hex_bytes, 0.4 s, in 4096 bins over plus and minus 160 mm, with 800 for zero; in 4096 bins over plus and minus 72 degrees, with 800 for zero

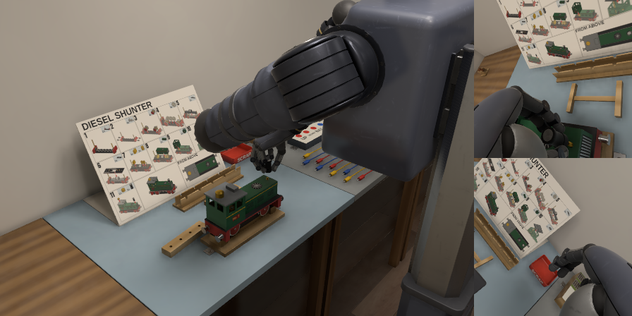R 183 442 1261, 0 100 0, -93 0 37, 78, tips 15 0 124, 24 93 126, 7 93 126, -10 40 66, -21 39 59. L 85 617 1084, 0 100 -1, 100 0 -7, 12, tips 16 -31 124, 24 -59 125, 6 -58 125, -11 -43 56, -22 -42 51. Base. Camera 774, 0 48 88, 100 0 0

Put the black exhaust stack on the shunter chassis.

80080080080080080030180080080080080080080080080080080080080080080081E7F68418018057F8FFF7F980D8068037F280E8047F280A800800800800800800800800800
